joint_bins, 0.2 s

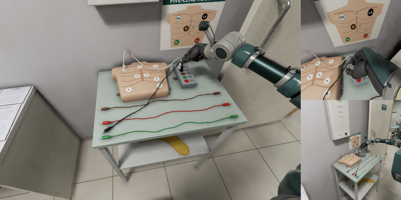R joints 70 66 -67 96 65 -46 78, 655 -267 148, 30 58 -76, 87 -49 -3, 8, tips 15 30 124, 15 63 125, 6 43 73, -10 40 65, -22 39 59. Torso joints 611. Base. Head -10 50. Camera 128 -18 528, 63 -11 -77, -17 -99 0

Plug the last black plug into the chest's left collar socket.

129 130 123 150 136 132 119 20 128 128 128 128 128 128 128 128 129 128 128 128 128 128 128 128 128 128 128 128 128
